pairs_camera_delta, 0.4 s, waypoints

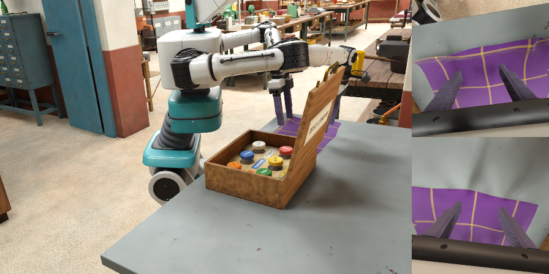R 452 -46 1294, -7 89 46, -54 35 -76, 80. L 315 -73 1380, 19 93 30, 55 -36 76, 80. Base. Camera 538, -6 -92 -38

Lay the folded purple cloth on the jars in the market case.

R: position x=-8 y=+28 z=+38 rotation rx=-0.1 ry=-1.1 rz=-0.5 | L: position x=+2 y=+33 z=+28 rotation rx=-0.1 ry=-1.3 rz=-0.5 | base forward=+0 left=+0 turn_left=+0.0
